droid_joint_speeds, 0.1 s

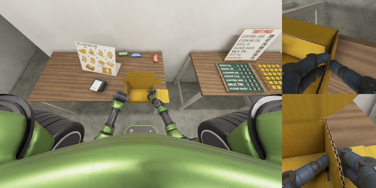R joints -15 -14 86 56 -21 44, 520 -121 27, 82 -17 -54, -14 -98 10, 0, tips 0 -6 141, 12 7 145, -12 8 143. L joints -18 -18 118 -27 -90 -64, 406 140 101, 36 -30 -89, 1 95 -31, 0, tips 0 7 144, 12 -7 146, -12 -9 147. Torso joints 708. Base. Head 0 66. Camera 86 1 910, 41 0 -91, 0 -100 0

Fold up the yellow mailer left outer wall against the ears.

[0.00, 0.00, 0.00, 0.01, 0.00, -0.01, 1.00, 0.000, 0.000, 0.000, 0.000, 0.000, 0.000, 0.000, 0.000, 0.000, 0.86, 0.02, -0.05, 0.95, 0.17, -0.73, 1.00, 0.000, -0.015, -0.008, 0.000, 0.022, 0.002, 0.000, 0.020, 0.003, 0.000, 0.000, 0.000, 0.00, 0.00, 0.00]
